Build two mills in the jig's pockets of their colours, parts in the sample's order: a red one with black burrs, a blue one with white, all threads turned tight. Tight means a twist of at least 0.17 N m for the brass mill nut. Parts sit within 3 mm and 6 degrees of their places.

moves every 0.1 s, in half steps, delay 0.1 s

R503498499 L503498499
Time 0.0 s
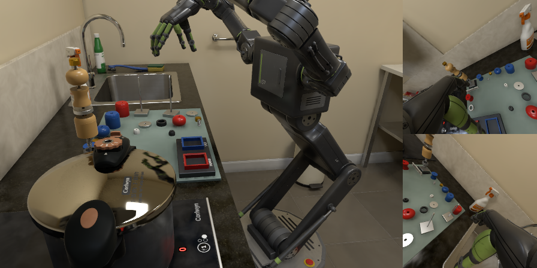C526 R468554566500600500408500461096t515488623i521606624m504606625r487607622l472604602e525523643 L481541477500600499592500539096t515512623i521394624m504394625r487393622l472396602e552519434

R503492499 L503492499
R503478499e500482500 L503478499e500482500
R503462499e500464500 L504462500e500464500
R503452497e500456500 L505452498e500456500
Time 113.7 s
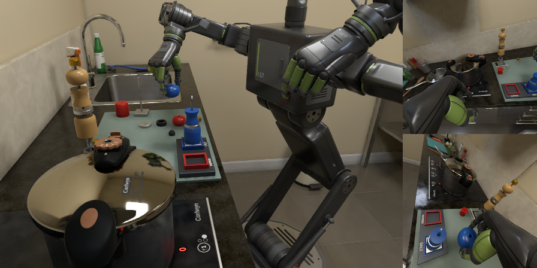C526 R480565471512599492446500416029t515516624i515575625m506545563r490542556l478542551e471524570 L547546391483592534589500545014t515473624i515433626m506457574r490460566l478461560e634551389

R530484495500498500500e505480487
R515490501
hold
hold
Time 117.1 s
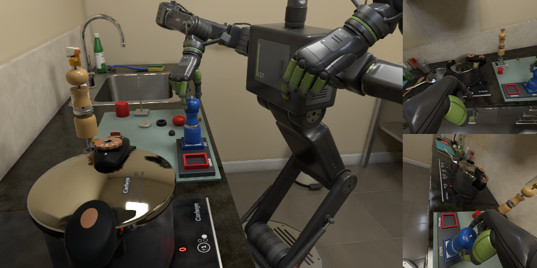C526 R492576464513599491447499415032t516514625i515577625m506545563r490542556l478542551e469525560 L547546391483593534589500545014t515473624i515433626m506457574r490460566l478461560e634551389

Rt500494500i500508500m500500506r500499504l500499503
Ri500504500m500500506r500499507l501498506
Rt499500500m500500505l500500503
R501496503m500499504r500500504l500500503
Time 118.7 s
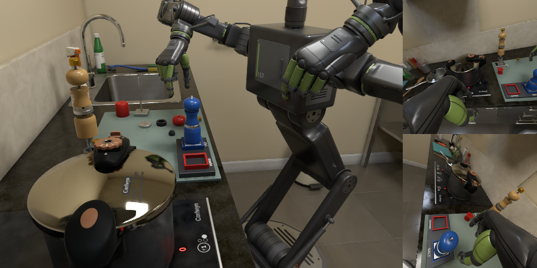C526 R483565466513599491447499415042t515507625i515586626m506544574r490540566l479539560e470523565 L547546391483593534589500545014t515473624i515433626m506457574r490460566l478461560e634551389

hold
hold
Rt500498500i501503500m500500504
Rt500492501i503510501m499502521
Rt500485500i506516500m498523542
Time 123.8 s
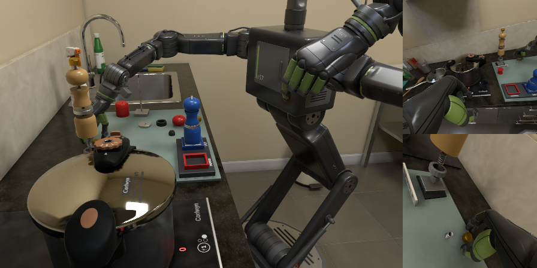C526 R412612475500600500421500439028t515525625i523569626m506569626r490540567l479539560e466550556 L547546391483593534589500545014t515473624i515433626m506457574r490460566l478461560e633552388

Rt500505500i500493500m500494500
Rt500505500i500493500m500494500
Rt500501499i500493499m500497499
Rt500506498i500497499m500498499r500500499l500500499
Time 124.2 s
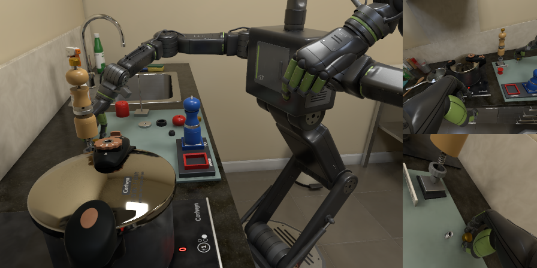C526 R412612474500600500421500439018t515529625i524561626m506563626r490540567l479539560e466550556 L547546391483593534589500545014t515473624i515433626m506457574r490460566l478461560e633552388

Rt501514496i499495498m500495498r500500497l501500497
Rt502519494i499494497m499493497
Ri498493497r500500497l501501497
R503488504i498491497m500491496r500500497l501500497
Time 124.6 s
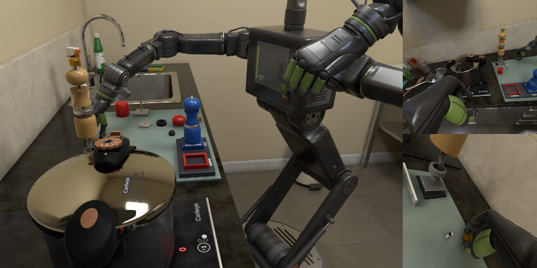C526 R412612474500600500421500439015t515532624i524561625m506563626r490540564l479539557e466550556 L547546391483593534589500545014t515473624i515433626m506457574r490460566l478461560e633552388

R503470504r500500497l500500498
R515454501500498500500r500500497l500500498
R534448500500492500500e502468514
R551446497500484500500t502517495i498490497m499491496r500501497l500501498
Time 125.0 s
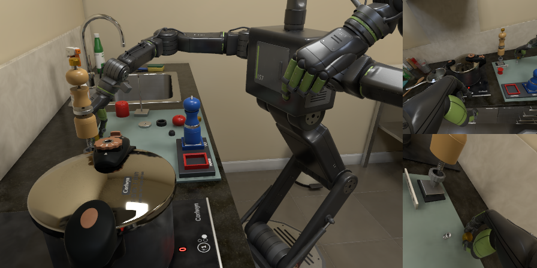C526 R414607474500600500421500438015t515532624i524561626m507563625r490540561l479539555e466547557 L547546391483593534589500545014t515473624i515433626m506457574r490460566l478461560e633552388

R564452495500476500500l500501498
R570458496500468500500t502518494r500501498l500501498
R568460495500466500500
R568464495501466498500r499501499l500501499
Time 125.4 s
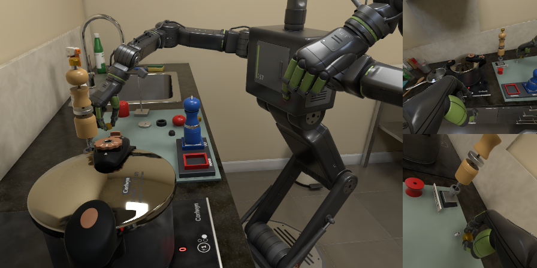C526 R428595473499600500436499423014t515532624i524561626m506562625r490541558l478541552e467541565 L547546391483592534589500545014t515473624i515433626m506457574r490460566l478461560e633552388

R568464495501464498500
R568466495500466500500
R568464495498466499500i498489496r500501499e503486511
R568464495500466500500e503482506
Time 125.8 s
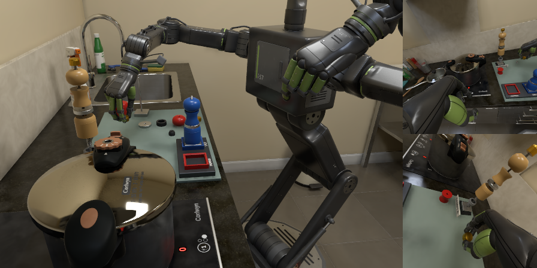C526 R444588471498600500459499409014t515532624i524561626m506562625r490542557l478542551e468538568 L547546391483592534589500545014t515473624i515433626m506457574r490460566l478461560e633552388

R568464495500466500500
R568466495501466498500
R565464496501466498500
R568464495500466500500
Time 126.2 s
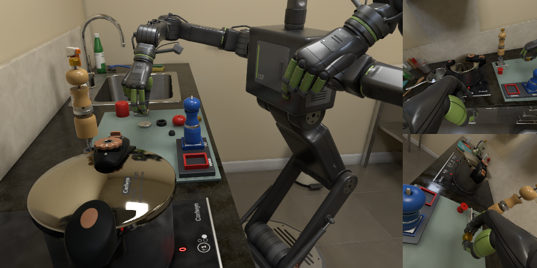C526 R457581469498600500480499402014t515532624i524561626m506562625r490542556l478542551e468536568 L547546391483593534589500545014t515473624i515433626m506457574r490460566l478461560e633552388

R570464496500466500500
R571464494500466500500
R571464494500468500500e501482480
R569462493500472500500e503476481
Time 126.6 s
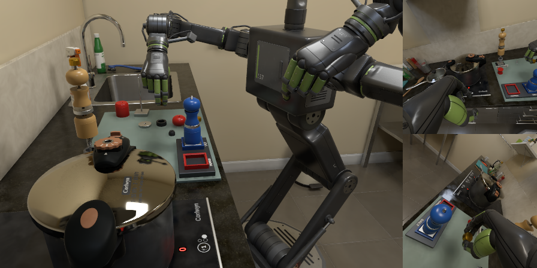C526 R474572467497600499510499401014t515532624i524561625m506562625r490542556l478542551e468533565 L547546391483593534589500545014t515473624i515433626m506457574r490460566l478461560e633552388

R565464496500482500500
R554472497500490500500
R537480499
R521488502
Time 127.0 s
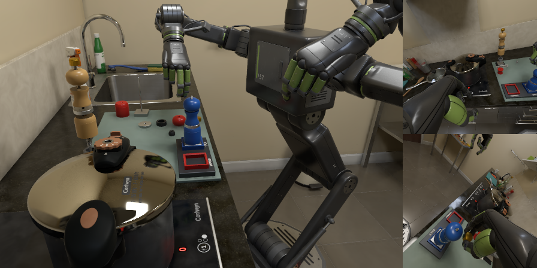C526 R486566465496600498522499402014t515532624i524561625m506562625r490542556l478542551e469530562 L547546391483592534589500545014t515473624i515433626m506457574r490460566l478461560e633552388

hold
hold
hold
hold
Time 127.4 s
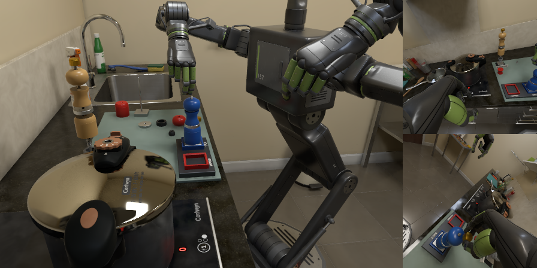C526 R489565465497600498522499403014t515532624i524561625m506562625r490542556l478542551e469529561 L547546391483593534589500545014t515473624i515433626m506457574r490460566l478461560e633552388

Rt501518494r500501499
hold
hold
R512498504
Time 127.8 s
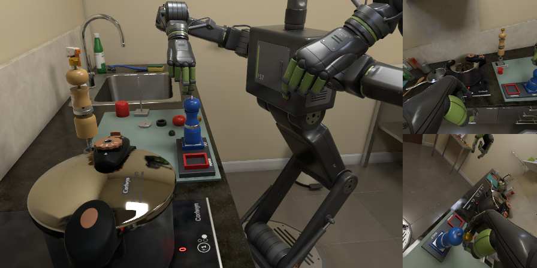C526 R489565465497600498522499403014t514532624i524561625m506562625r490543556l478542551e469529561 L547546391483593534589500545014t515473624i515433626m506457574r490460566l478461560e633552388

R521498504
R521498504498500499500
R516500504
R509502505
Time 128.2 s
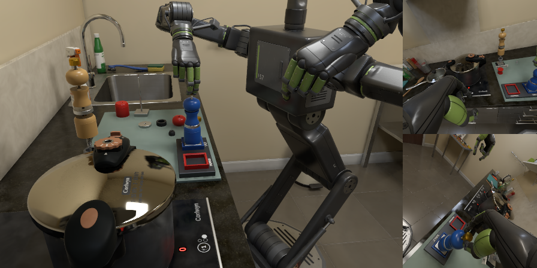C526 R492565465497600498522498403014t514532624i524561625m506562625r490543556l478542551e469528561 L547546391483593534589500545014t515473624i515433626m506457574r490460566l478461560e633552388

R504504505
R501508503
R501510503
R501510503
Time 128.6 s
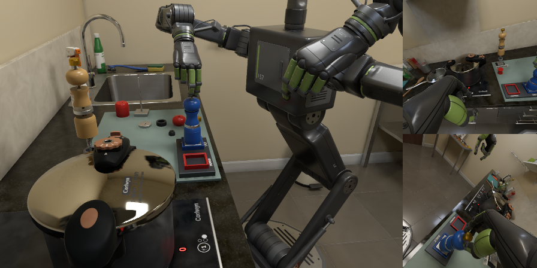C526 R493567465497600498522499403014t514532624i524561625m506562625r490543556l478542551e469529561 L547546391483593534589500545014t515473624i515433626m506457574r490460566l478461560e633552388

R500508504
hold
hold
R501498503504514497500
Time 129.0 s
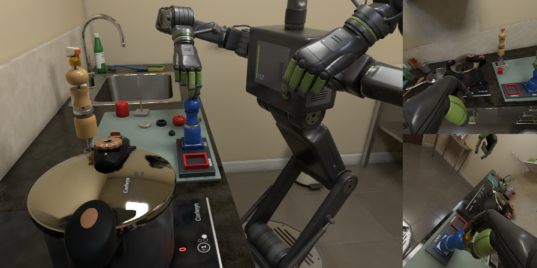C526 R493568465497600498522498403014t514532624i524560625m506562625r490543556l478542551e469530562 L547546391483593534589500545014t515473624i515433626m506457574r490460566l478461560e633552388

R499498502505532496500
R498498504502556496500e513456500
R500496504500578500500
R500496504499590502500
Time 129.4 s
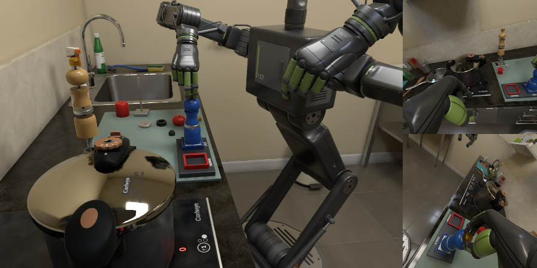C526 R493568465500600500483500402014t514532624i524560625m506562625r490543556l478542551e471521561 L547545391483593534589500545014t515473624i515433626m506457574r490460566l478461560e633551388

R498496504498596504500
R498496504498596504500
R499496502499596502500e539440426
R499494502497598501500
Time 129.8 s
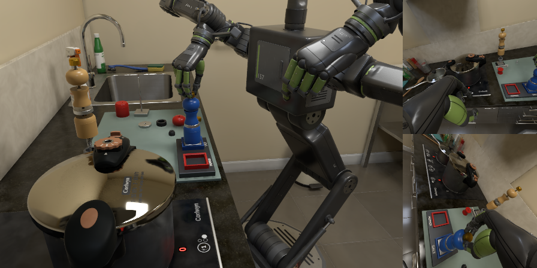C526 R493568465500600500422500438014t514532624i524560625m506562625r490543556l478542551e478509549 L547546391483593534589500545014t515473624i515433626m506457574r490460566l478461560e633552388

R501494503498596504500
R500494504498594504500t504518494e546468416
R500494504497596501500
R501494503497594501500
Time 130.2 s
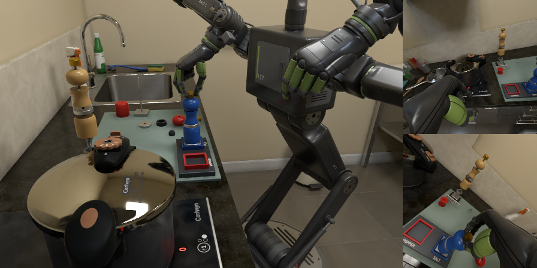C526 R493568465500600500400500497014t514532624i524560625m506562625r490543556l478542551e485503535 L547546391483593534589500545014t515473624i515433626m506457574r490460566l478461560e633552388

R501494503498592504500e545488431
R501492503498594504500e528510438
R503492504498590504500e503536447
R500496504499556502500
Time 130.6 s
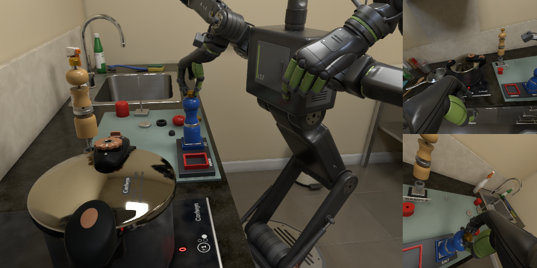C526 R493568465500600500423500564014t514532624i524560625m506562625r490543556l478542551e492502521 L547546391483593534589500545014t515473624i515433626m506457574r490460566l478461560e633552388

R498496504500520500500
R502494505
hold
hold
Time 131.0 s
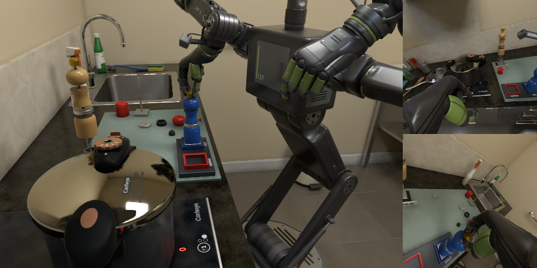C526 R493568465500600500435500576014t514532624i524560625m506562625r490543556l478542551e491506517 L547546391483593534589500545014t515473624i515433626m506457574r490460566l478461560e633552388

hold
hold
Lt500505501i500494501m500499504r500500501
Lt499517502i500481502m499494524r500503513l501502506
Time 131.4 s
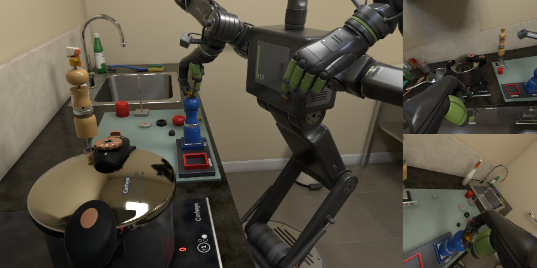C526 R493568465500600500435500576014t514532624i524560625m506562625r490543556l478542551e491506517 L547546391483592534589500545014t515473624i515433626m506457574r490460566l478461560e633552388

Lt500530501i502473501m497470545r498486542l501498527
Lt500532498i505471498m496447543r495450553l497473546
Lt500522496i506480496m499448523r497436537l492444537
Lm502471506r500450511l492444514
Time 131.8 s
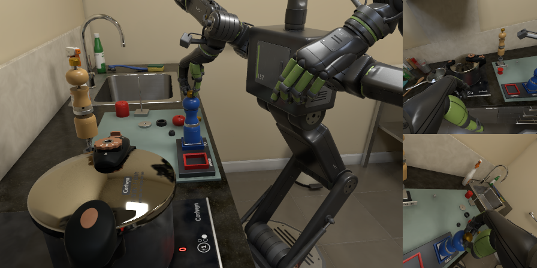C526 R493568465500600500435500576014t514532624i524560625m506562625r490543556l478542551e491506517 L547546391483593534589500545091t515508624i519398625m503408626r486417623l475435608e633552388

Lt500504499m501485500r502481499l496462495
Lr501491499l500483494
Rt504518494i498489496
Ll501498499
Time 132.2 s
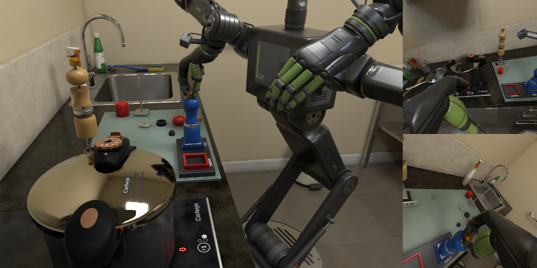C526 R493568465500600500435500576014t514532624i524560625m506562625r490543556l478542551e491506517 L547546391483593534589500545096t515513623i521394624m504394626r488395622l472397603e633552388

R501496503500494500500t502510497i499494498m500495498 L495502509t500490502i500510502m500511500r500512500l500508504
R501496503500482500500t500501500i500499500m500499500 L484510521t500488502m500512500
R501494503500472500500t500498500i500502500m500502500 L470520536506502501500t500493501i500508501m500510500r500510499l500504502
R500494504500468500500t499497500i500504500m500504500 L458530546517508502500t500497500i500504500l500503501
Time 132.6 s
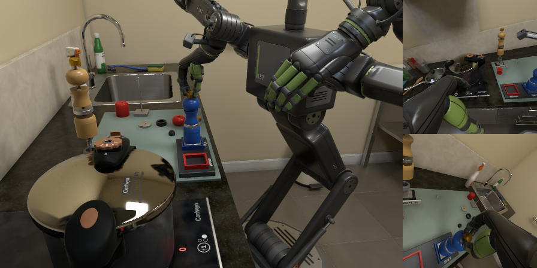C526 R493568465500600500426500567018t515529625i524562626m506563626r490543556l478542551e491505518 L543548395483592536590500544083t515502625i521404626m504405626r488405622l472404607e633551388

R500496504500470500500t500495500i500508500m500507500r500499502l500499501 L454534548525512504500t500497500i500504500m500503500r500502500
R499500502500468500500t500495499i500507500m500505500r500498504e507482513 L454534548529512506500l500501501
R500500500501454498500l501498505e508474524 L457534543530512507500i500501500m500500499
R501500503501426498500r500499506l501499504 L459534544532514508500t500491500i500504500m500502499
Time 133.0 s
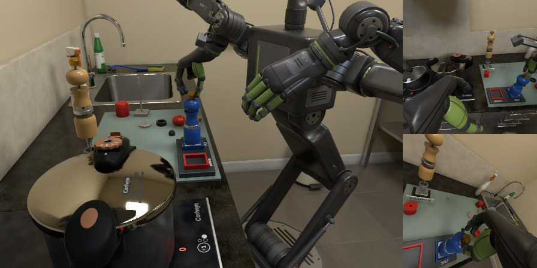C526 R492568465500600500410500543031t515523624i524569625m506569625r490541559l478540553e491502523 L533556406484582556594494535077t515499625i521407626m504407626r488407622l472406607e631550387

R501500503502406496500t500501500m501500500 L459532544532514508500t500499500i500501500m500501500
R501500503502398496500r500499504l500500502 L456532545530514507500t500494500i500504500m500502500
R503500504501396498500r500500502 L454534544530512507500t500504499i500498499m500499500
R503500504501396498500r500500502l500500502 L454534544530512507500i500498500
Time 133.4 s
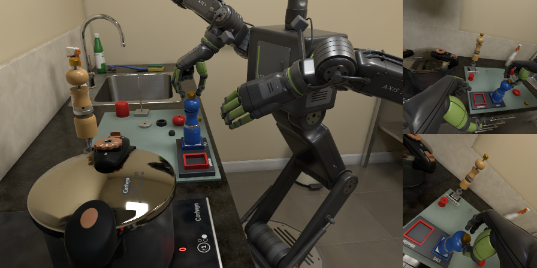C526 R492568465500600500405500469030t515524624i524570625m507569625r490540564l478539557e482505539 L523563416488565575597492523070t515494625i521410625m504409625r488407622l472407608e626549385

R504500502502398496500r500500502 L457534543530512507500
R504500502502398496500l500500502 L459534544530514507500
R504500502501398498500 L459534544530514507500
R503500504501404498500l501500501 L460532542529512506500
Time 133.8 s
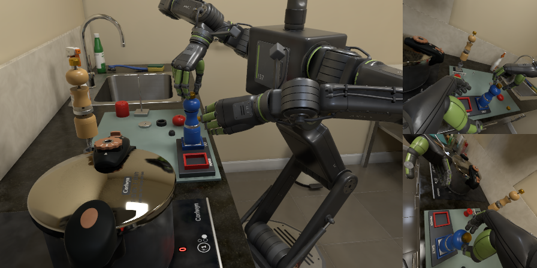C526 R493568465500600500454500411030t515524624i524570625m507569625r490540566l478539559e472518557 L514570426494545589599493510076t515499624i521408626m504408625r488407622l472407608e616548381

R503500504502410496500e481552533 L463532540526510507500
R502500501501424498500 L471526534522508505500
R502498501499436497500e482558495 L475520530519508503500e457532491
R504498502501440498500e480576483 L476516528516508504500e461552497
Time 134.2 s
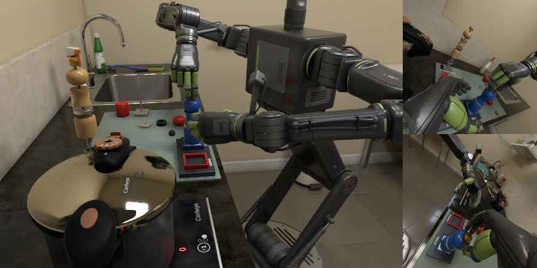C526 R493568465500600500512500401030t515524624i524570625m507569625r490540566l479540559e468530560 L507576433500528596600495502076t515499624i521408626m504408625r488407622l472407608e605552379

R503500504500432500500e483582464 L472522533520508506500e454570501
R501500503501412498500 L462532543527510505500e443588509
R501498503503400499500 L456536549525510504500e437592517
R502496501501396498500 L456536549514506503500e441578521
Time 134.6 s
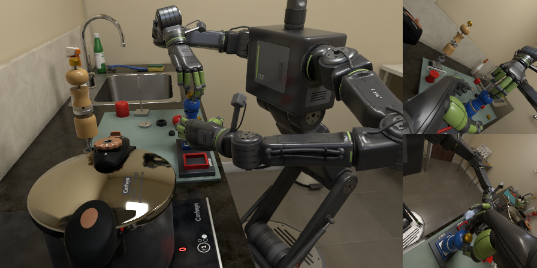C526 R492568465500600500567500426030t515524624i524570625m507569625r490540566l479540559e466543550 L499582442507512599600499493076t515499624i521408626m504408625r488407622l472407608e593570381

R504496502500418500500 L464528542506502501500e456558520
R503498504500462500500 L477518531e470536514
R502498505500490500500 L489508521500500500500
L496500512
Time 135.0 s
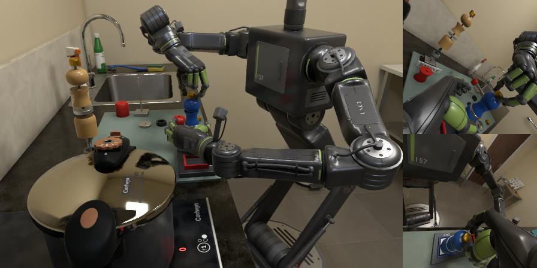C526 R493568465501600500590499456030t515524624i524570625m507569625r490540566l479540559e467545542 L493587448508509599600500492076t515499624i521408626m504408625r488407622l472407608e586579384

R501498503
hold
hold
hold
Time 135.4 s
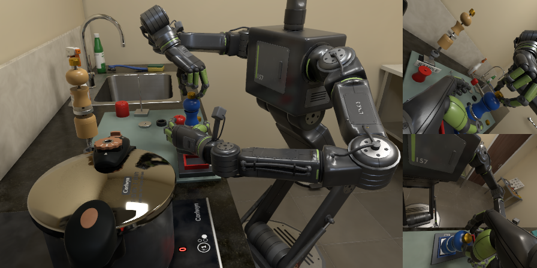C526 R493568465501600500590500456030t515524624i524570625m507569625r490540566l479540559e467545541 L492587448508509599600500492076t515499624i521408626m504408625r488407622l472407608e586579384

R500498504t500504500i500495500m500495500
R497498505
Rt500504500i500494500m500495500
Rt500503500i500494500m500495500
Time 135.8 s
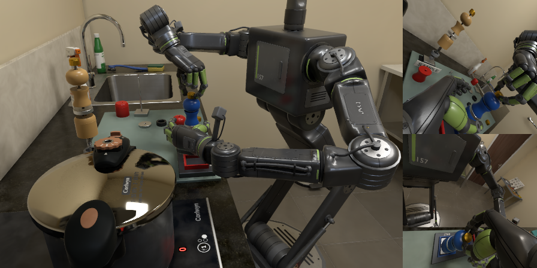C526 R492568465500600500590500456021t515528624i524564626m507564625r490540566l479540559e467545541 L493587449508509599600500492076t515499624i521408626m504408625r488407622l472407608e586578384

Rt500503500i500494500m500495500
Rt500499500i500498500m500499500
Rt501506498i499497498m499497498r500500499l500500499
Rt501514496i498494497m499494497r500500497l500500497
Rt502519494i498491497m499492496
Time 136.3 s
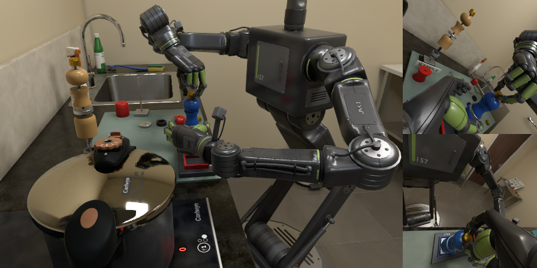C526 R492568465500600500590500456017t515530624i524561625m506561625r490540565l479540558e467545541 L493587448508509599600500492076t515499624i521408626m504408625r488407622l472407608e586578384

R501496503499502502500t502517495r500500497l501500497
R501496503499514502500m500492497r500500497
R501498503500530500500r500500497l500500498
R501498503499560502500r500500497l500500498
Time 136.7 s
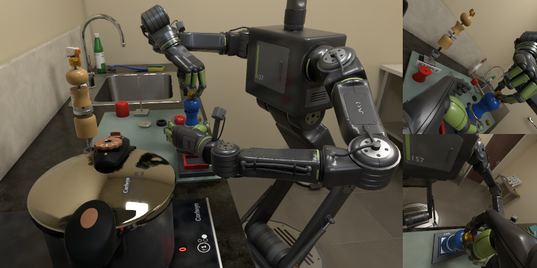C526 R492568465500600500584500446016t515530624i524561625m506561625r490540561l479540555e467544544 L493587448508509599600500492076t515499624i521408626m504408625r488407622l472407608e586578384

R501498503498586504500r500500497l500500498
R500500504497598501500
R500498504497600501500r500501498l500501498
R501498503497598501500
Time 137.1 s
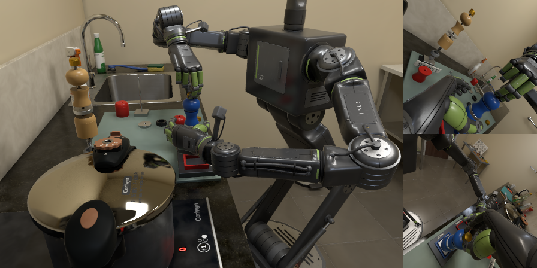C526 R492568465500600500530500404016t515530624i524561625m506561625r491540558l479540553e467539557 L493587449508509599600500492076t515499624i521408626m504408625r488407622l472407608e586578384

R501500503499594502500e510444515
R501498503499596502500t501516495r499501499l500501499
R499498502497596501500
R498496504497598501500
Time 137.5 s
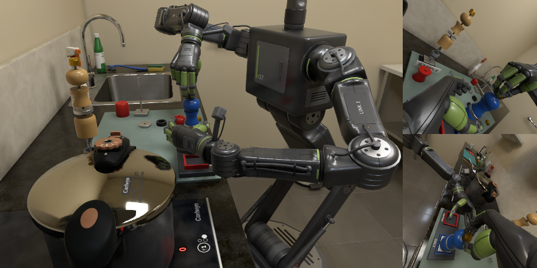C526 R492568465500600500468500405016t514530624i524561625m506561625r490541557l478541551e468529558 L493587449508509599600500492076t515499624i521408626m504408625r488407622l472407608e586578384

R498496504499600502500r500501499
R499496502498600504500e528446420
R499496502498598504500 L501498503
R501496503498598504500e547444419
